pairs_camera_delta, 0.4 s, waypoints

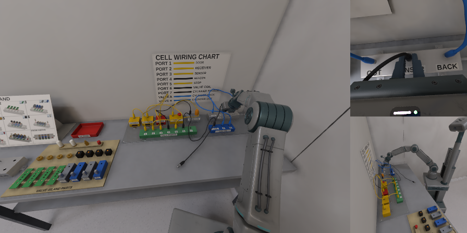R 371 -46 882, -5 28 96, 100 -6 7, 13. Base. Head 14 37. Camera 580, 0 -80 -61

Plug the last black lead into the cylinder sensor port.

position x=+1 y=+14 z=+11 rotation rx=-0.6 ry=+0.0 rz=+0.0 grip=-13 | base forward=+0 left=+0 turn_left=+0.0 | head pan=+0.0 tilt=+0.1
